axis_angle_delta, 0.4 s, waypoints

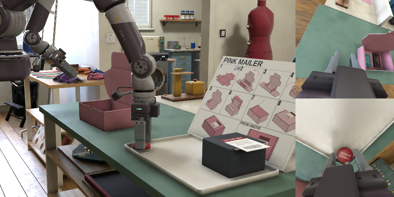R 405 -453 31, 0 1 -100, -64 -77 0, 62. L 361 159 168, 72 -7 -69, 5 -99 15, 36. Base. Camera -55 -1428 357, 43 88 -18, 90 -44 0

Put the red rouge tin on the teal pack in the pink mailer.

right position: 0.0 0.0 -1.1; rotation: -0.98 0.21 0.01 0.5; gripper: 2.2
left position: 0.0 0.0 0.0; rotation: -0.98 -0.17 0.13 0.1
base: 0.0 0.0 0.0
